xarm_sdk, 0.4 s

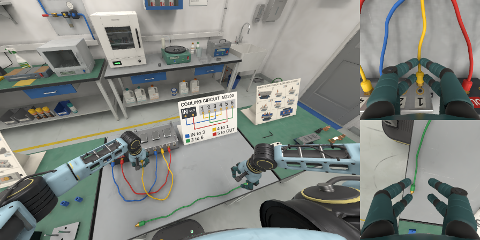R 245 -359 111, 0 1 -100, 97 25 0, 32, tips 19 -24 131, 19 24 131, -19 24 131, -19 -24 131. L 481 103 57, 0 1 -100, 0 100 1, 1, tips 19 7 132, 19 -10 131, -19 -13 130, -19 13 130. Base. Camera 131 -24 715, 67 -19 -71, -27 -96 0
right.set_servo_cartesian([244.6, -358.6, 111.3, 179.8, -0.2, 104.6])
right.set_gripper_position(242)
right.move_thumb(18.8, -24.3, 131.3)
right.move_index(18.6, 23.6, 130.8)
right.move_middle(-18.6, 23.9, 131.1)
right.move_ring(-18.6, -23.8, 131.1)
left.set_servo_cartesian([481.3, 103.3, 57.0, 179.6, -0.1, -179.7])
left.set_gripper_position(5)
left.move_thumb(19.2, 6.6, 131.6)
left.move_index(18.6, -10.2, 131.3)
left.move_middle(-18.6, -13.0, 130.3)
left.move_ring(-18.6, 13.0, 130.0)
base.move(0.0, 0.0, 0.0)

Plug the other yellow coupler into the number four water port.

right.set_servo_cartesian([218.3, -392.2, 62.1, 180.0, -0.1, 90.8])
right.set_gripper_position(243)
right.move_index(18.6, 23.9, 130.8)
right.move_middle(-18.6, 24.0, 131.1)
right.move_ring(-18.6, -23.9, 131.1)
left.set_servo_cartesian([481.6, 103.5, 56.7, 179.7, 0.3, -179.7])
left.set_gripper_position(0)
left.move_thumb(18.8, -21.6, 113.0)
left.move_index(18.6, 28.8, 102.8)
left.move_middle(-18.6, 23.3, 105.5)
left.move_ring(-18.6, -22.7, 106.1)
base.move(-0.1, 0.0, 0.0)
